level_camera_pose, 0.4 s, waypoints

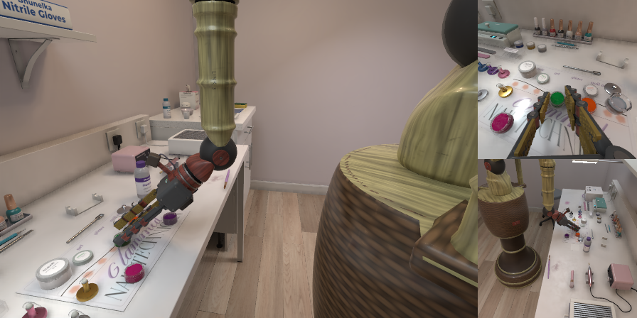R -255 341 460, -76 63 -16, -21 -1 98, 34. Camera 373, 0 34 94, 100 0 0
R436585365424563484479499598034

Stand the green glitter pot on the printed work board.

R436585365424563484479499598048
